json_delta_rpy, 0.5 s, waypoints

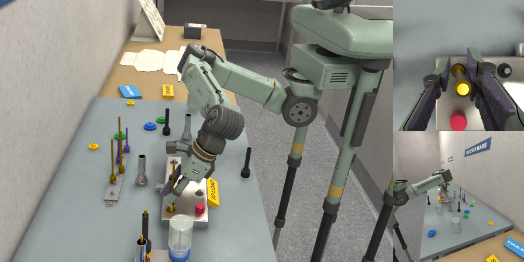R 693 273 71, 45 -12 -89, -24 -97 1, 22. Base. Camera 883 1099 715, -25 -85 -47, -97 24 7

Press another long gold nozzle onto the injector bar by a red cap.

{"arm": {"position": {"x": 0.2, "y": -0.3, "z": 34.7}, "rotation": {"roll": 0.0, "pitch": 0.0, "yaw": -0.3}}, "base": {"forward": 0.1, "left": 0.0, "turn_left": 0.0}}
